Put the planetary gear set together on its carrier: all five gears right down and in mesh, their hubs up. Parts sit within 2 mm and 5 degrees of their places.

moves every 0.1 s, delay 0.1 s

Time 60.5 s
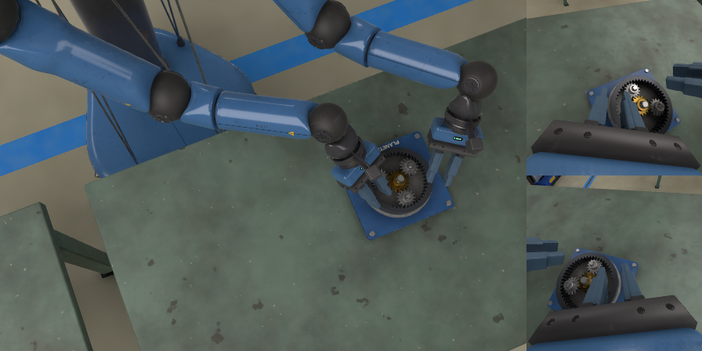C576 R559821317555569453434501425036e451799360 L595821329485572432402498520028e535799403

R469479507 L520478524
R478485505 L515485517
R487491503 L509491510
R494497501 L504496504
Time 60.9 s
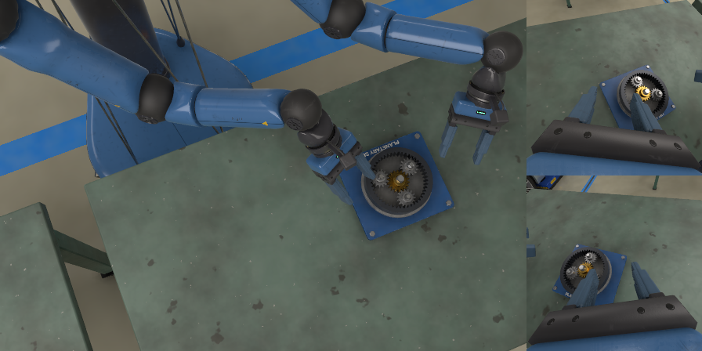C576 R549813319555569453434501425060e445804362 L602814337485572432402498520060e540795406

R498500500
hold
hold
hold
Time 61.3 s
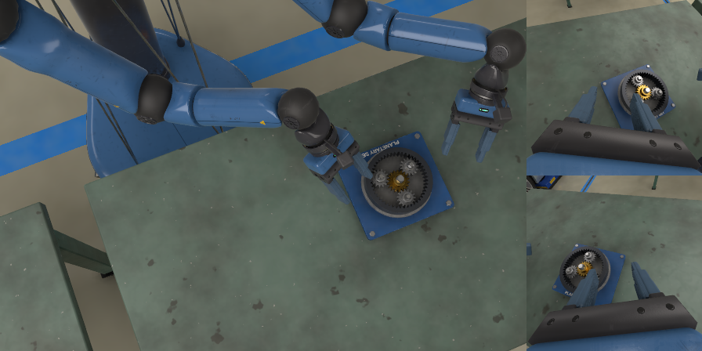C576 R548814319554569453434500425060e444805362 L602813337485572432402498520060e540795406

hold
hold
hold
hold
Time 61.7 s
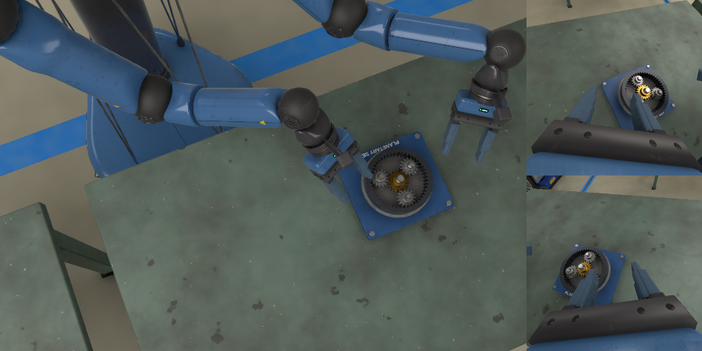C576 R548814319554569453434500425060e444805362 L602814337485572432402498520060e540795406

hold
